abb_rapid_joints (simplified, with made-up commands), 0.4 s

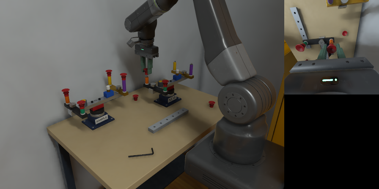R joints 6 40 79 0 60 85, 582 -121 989, 1 -1 -100, 100 -2 1, 30. Torso joints 487. Base. Camera -165 622 1380, 65 -62 -44, -70 -72 -2
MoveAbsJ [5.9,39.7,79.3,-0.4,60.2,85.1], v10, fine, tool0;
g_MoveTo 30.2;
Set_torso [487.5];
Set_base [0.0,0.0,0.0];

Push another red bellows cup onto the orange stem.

MoveAbsJ [6.0,40.3,80.8,-0.4,56.9,85.0], v40, fine, tool0;
g_MoveTo 0.0;
Set_base [-0.2,0.0,0.0];
